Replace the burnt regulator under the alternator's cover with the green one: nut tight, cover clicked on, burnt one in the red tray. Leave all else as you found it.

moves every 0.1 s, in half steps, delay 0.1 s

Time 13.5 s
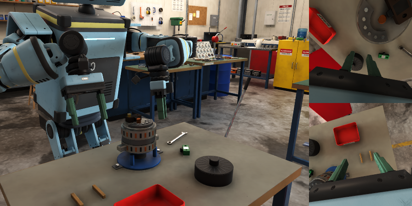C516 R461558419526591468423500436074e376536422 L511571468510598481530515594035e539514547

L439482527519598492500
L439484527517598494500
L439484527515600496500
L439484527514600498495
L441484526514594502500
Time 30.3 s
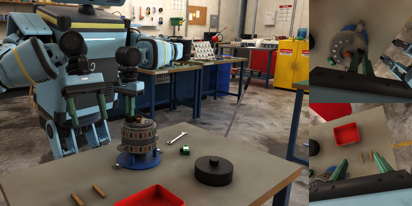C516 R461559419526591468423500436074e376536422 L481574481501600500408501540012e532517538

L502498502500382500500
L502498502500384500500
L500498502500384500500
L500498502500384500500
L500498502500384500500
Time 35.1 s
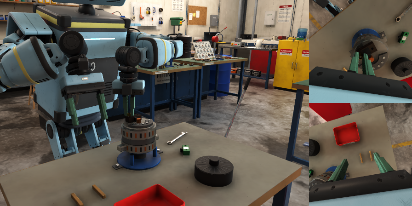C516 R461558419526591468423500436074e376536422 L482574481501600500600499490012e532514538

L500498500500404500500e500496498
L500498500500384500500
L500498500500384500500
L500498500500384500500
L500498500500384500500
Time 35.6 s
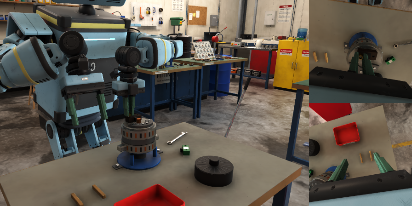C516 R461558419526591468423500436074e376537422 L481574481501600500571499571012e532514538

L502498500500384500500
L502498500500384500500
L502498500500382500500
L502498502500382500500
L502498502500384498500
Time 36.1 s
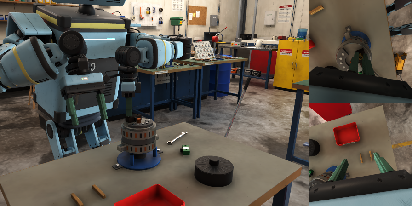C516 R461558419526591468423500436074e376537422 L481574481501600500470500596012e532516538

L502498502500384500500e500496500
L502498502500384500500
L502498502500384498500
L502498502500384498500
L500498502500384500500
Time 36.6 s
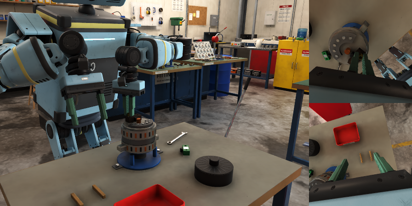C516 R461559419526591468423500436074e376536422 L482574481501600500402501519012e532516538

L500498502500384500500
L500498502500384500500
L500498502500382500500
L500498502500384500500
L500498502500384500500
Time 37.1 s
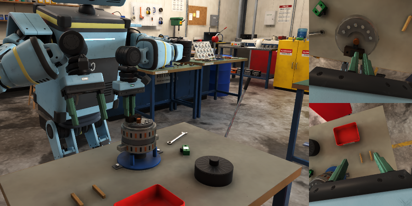C516 R461559419526591468423500436074e376536422 L482574481501600500429501430012e532518538

L500498502500384500500
L500498502500384500500
L500498502500390500500
L500498502500426500500e498498500
L500498500500464500510
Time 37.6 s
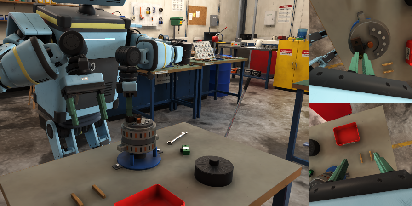C516 R461559419526591468423500436074e376536422 L482574481501600500534500406012e532520539

L500498500500488500509
hold
hold
hold
hold
L500500500500548500500
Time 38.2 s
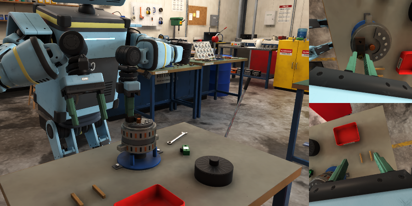C516 R461559419525591468423500436074e376536422 L482574481501600500542500409021e532520539

L500500500500596500500
L500500500500614500500
L500500500500616500500
L500500500500616500500
L500500500500616500500
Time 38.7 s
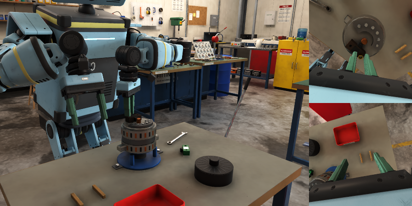C516 R461558419526591468423500436074e376536422 L482574481501600500457501410021e532519539

L500500500500616500500
L500500500500616500500
L500500500500616500500
L500500500500618500500
L500500500500616500500
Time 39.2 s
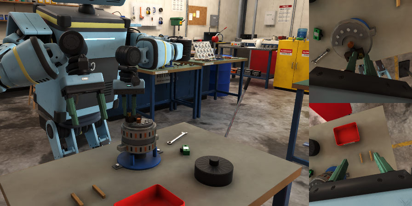C516 R461558419526591468423500436074e376536422 L482574481501600500400501496021e532517538

L500500500500616500500
L500500500500616500500
L500500500500616500500
L500500500500616500500
L500500500500618500500
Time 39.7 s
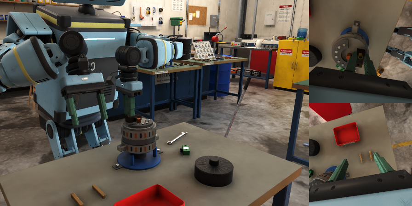C516 R461558419526591468423500436074e376536422 L482574481501600500459500591021e532515538

L500500500500616500500
L500500500500616500500
L500500500500616500500
L500500500502618500500
L500500500502618500500
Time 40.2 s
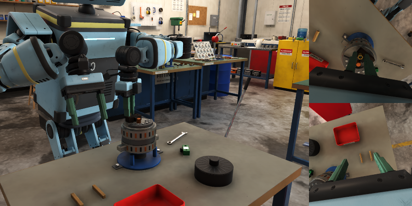C516 R461558419526591468423500436074e376536422 L482574481501600500552499585021e532515538

L500500500500616500500
L500500500500614500500
L500500500500610500500
L500500500500574500500
L500500500500536500479
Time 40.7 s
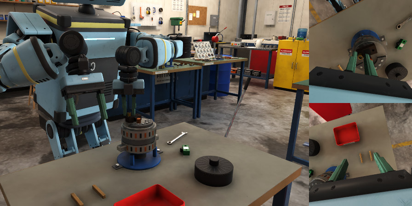C516 R461558419526591468423500436074e376536422 L482574481501600500600499496021e532514538

hold
hold
hold
hold
hold
L500500500500452500500
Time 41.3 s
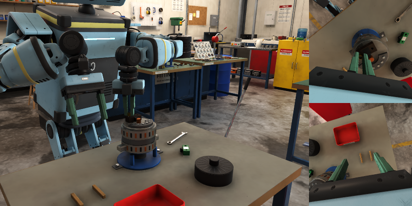C516 R461558419526591468423500436074e376536422 L482574481501600500600499491012e532514538

L500500500500404500500e500496500
L500500500500384500500
L500500500500384500500
L500500500500384500500
L500500500500384498500
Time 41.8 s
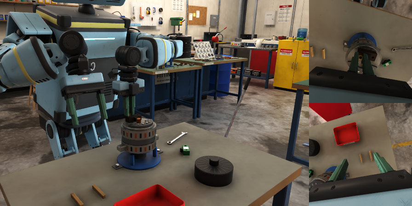C516 R461558419526591468423500436074e376536422 L481574481501600500562499579012e532514538

L500500500500382498500
L502500500500382500500
L502500500498382500500
L502500502498382500500
L502500502500382500500e500498500
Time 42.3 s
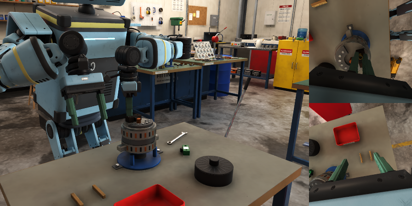C516 R461558419526591468423500436074e376536422 L481574481501600500469500595012e532515538

L502500502500384500500
L502500502500384500500
L502500502500382500500
L500500502500382500500
L500500502500384500500
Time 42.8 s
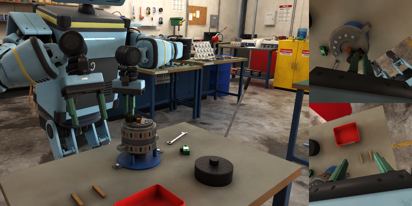C516 R461559419526591468423500436074e376536422 L482574481501600500400501505012e532516538

L500500502500384500500
L500500502500382500500
L500500502500382500500
L500500502500392500500
L500500502500432500500
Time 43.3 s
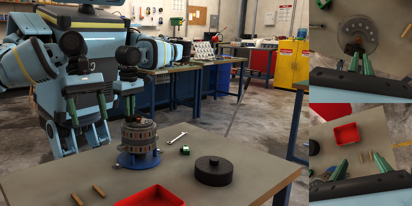C516 R461558419526591468423500436074e376536422 L482573481502600500447501415012e532519539

hold
L500500500500496500500
hold
hold
L500498500
L500494500
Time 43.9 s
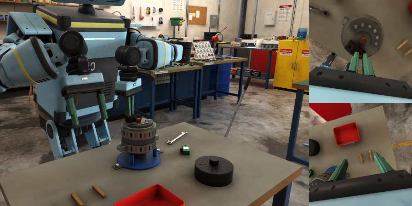C516 R461558419526591468423500436074e376536422 L482574481501600500456501410012e532519539

L500490500
L500488500
L500488500
L500488500
L500490500
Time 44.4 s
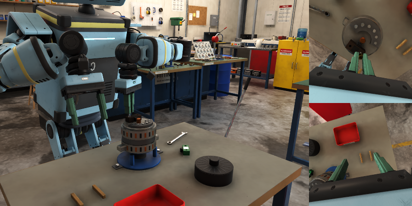C516 R461558419526591468423500436074e376536422 L482571481501600500456501410012e532517539

L500494500
hold
hold
L513486506500500498500e509482507
L531472512498500498500
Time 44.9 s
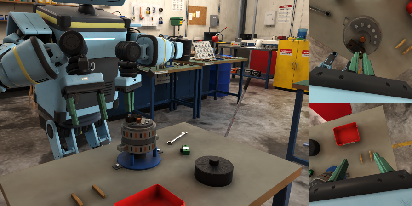C516 R461558419526591468423500436074e376536422 L482570481501600500456501410012e532517538

L560476521494500495500
R502500504 L585490530491500491500
R507502523 L603498536489500489500
R515506546e522502498 L609498536489500489500
R524508573e537488494 L611496537489500489500
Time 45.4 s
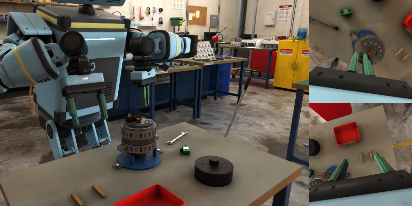C516 R462559422526591468423500436074e379537422 L502565488509599493456497410012e544512556

R532510594e551474492 L608496538489500489500
R534510608e567464491 L608496538489500489500
R536512613e581454495 L611496537489500489500
R536514613502500500500e593448500 L611498537489500489500
R538510613e602440507 L609494536487500488500
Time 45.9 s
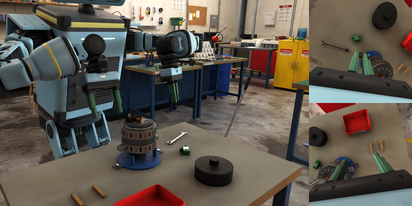C516 R470562449526591468423499436074e398527420 L532564498518597483456493411012e552511581

R535512615502500498500e610438520 L603496536489500489500
R536510613e613442533 L591494532491500489500
R532512608e611454547 L572496526493500491500
R529510598e601458554 L548498518494500495500
R524508577e575474547 L525500507496500498500
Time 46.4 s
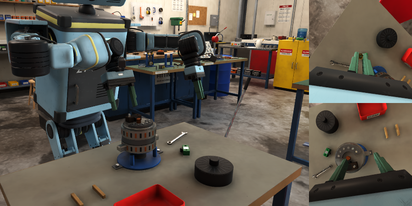C516 R479565478526591468423500436074e428512430 L555563506526593475454489412012e553512597

R516506552e549494534
R507504525
R501502506500500500500
hold
hold
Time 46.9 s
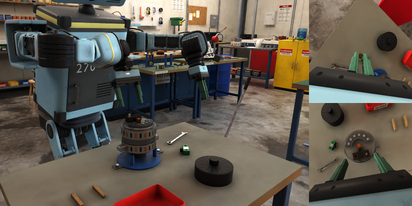C516 R482566488526591468423500436074e434511435 L557563507527593474454488412012e553512598

R502518498
R502536496500498500500
R505546492500496500500 L500500500
R507546491
R507540491
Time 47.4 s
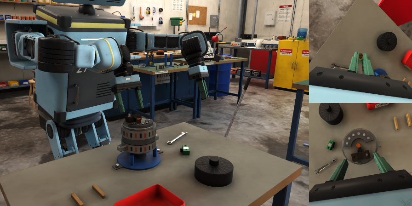C516 R483574487526591469424500435074e434517434 L557563507527593474454488412012e553512598

R507530491
R505516494
hold
R500500500
R500500500500500500473
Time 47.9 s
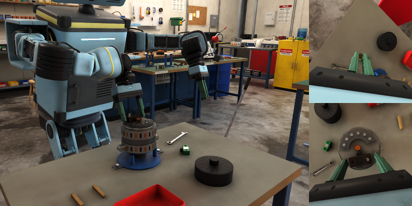C516 R484579485526591469424500435074e433519434 L557563507527593474454488412012e553512598

hold
hold
hold
hold
hold
R500484500
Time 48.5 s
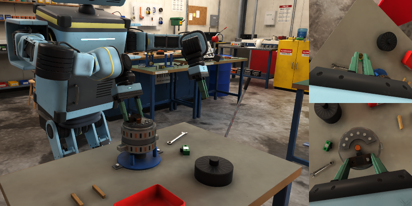C516 R484579485526591469424500435057e433519434 L557563507527593474455488412012e553512598

R500466500
R500456500
R500454498e500466498
R503448490500498500500
R507448473
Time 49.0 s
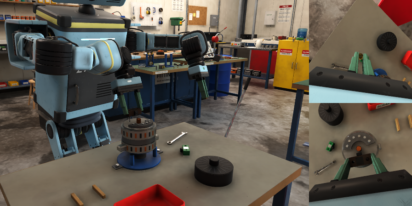C516 R484572485527591469424500435057e433515433 L557563507527593474454488412012e553512598

R513480437500496500500
R523514402500494500500
R525528386500494500500
R525528384500494500500e437506469
R527528386500492500500
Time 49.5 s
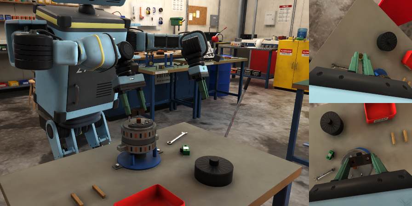C516 R489568466527592471427500432057e420512426 L557563507527593474454488412012e553512598

R527532386498492500500
R525538388498494500500
R525540388500494498500
R524544390500494498500
R524548392500494500500e494516499
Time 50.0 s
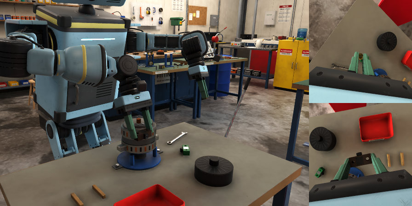C516 R497579433529592473432500427057e408517421 L557563507527593474454488412012e553512598

R524550396498494500500e506518505
R526550398498494500500e513524508
R525552402500494498500e521528510
R522552414500494498500
R515544441
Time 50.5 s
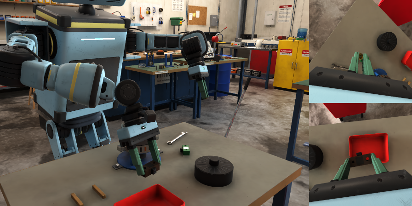C516 R504593405531592475436500423057e412523423 L557563507527593474454488412012e553512598

R509540471
R505524491
R502508500
hold
hold
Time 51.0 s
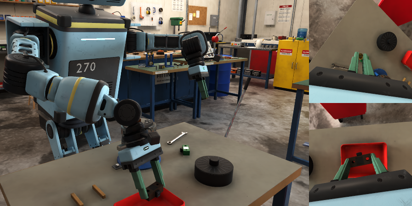C516 R505599399532591474437500423057e414527425 L557563507527593474454488412012e553512598

hold
hold
R494522497
R491546493
R491564493
R496562498
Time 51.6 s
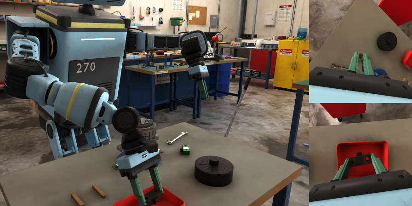C516 R504608398532591475437501423057e415531426 L557563507527593474454488412012e553512598

R498550500
R500530500498498500500
R500514500
R500508500500500502512
hold
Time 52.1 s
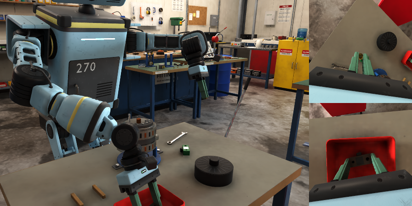C516 R504615398532591474437500422057e416535428 L557563507527593474454488412012e553512598

hold
hold
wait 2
R500474502
R501448506
R506428521502496502500
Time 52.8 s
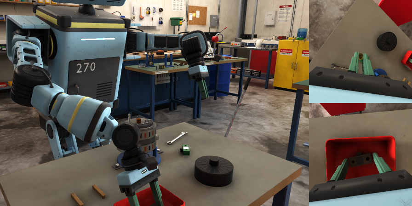C516 R504612398531591474437500422069e415533427 L557563507527593474454488412012e553512598

R509428543503492506503
R516434576505486513500
R519448603506482517500e528462505
R523458619506480519500e541466513
R522464623508478519504e548474519
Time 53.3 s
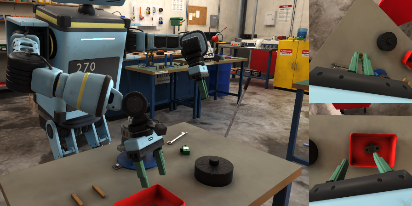C516 R507595417525595480447497416072e419522426 L557563507527593474454488412012e553512598

R522474625510478521500
R524474625510476519500
R522482627510476519500
R522486627510476517503
R522490623510478515500
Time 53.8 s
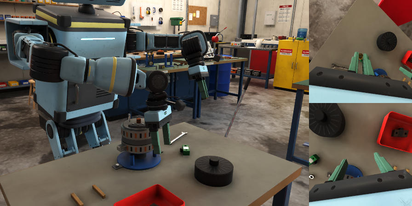C516 R513589450510599492467495406079e435520436 L557563507527593474455488412012e553512598

R520494613510480515500
R514496588509484511500
R511498562507488507500
R505498531504494504500
hold
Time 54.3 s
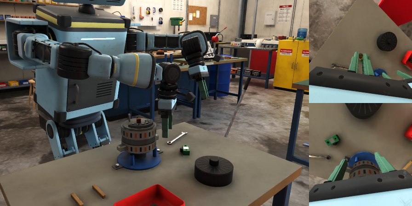C516 R516587474500600500482500402079e445521445 L557563507527593474454488412012e553512598

R500500498
hold
hold
hold
B501502504
B505509517
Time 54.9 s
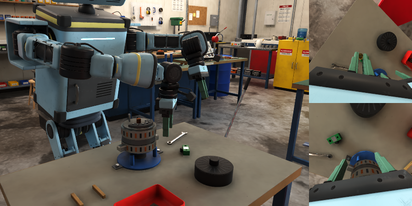C516 R516587475500600500482500402079e445520445 L557563507527593474454488412012e553512598

B510518532
B513523543
B513524543
B510518533
B505509517
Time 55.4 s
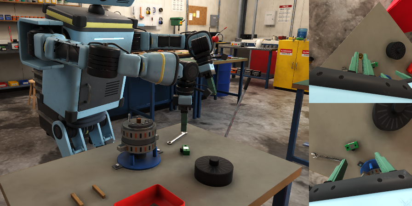C516 R535587490500600500494500400079e467521452 L572563527529593477465488407012e556512616

hold
hold
hold
hold
hold
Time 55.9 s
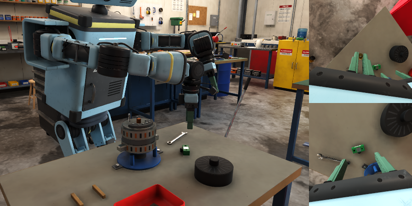C516 R538587493500600500497500400079e472520454 L574563531530593478468488406012e557512621

hold
hold
hold
hold
R497516506
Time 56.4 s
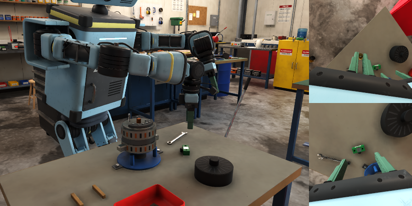C516 R538587493500600500497500400079e472520454 L574563531530593478468488406012e557512621

R493536509500498500500
R488552513500496500500
R488558513500496500500
R493552509
R496538504
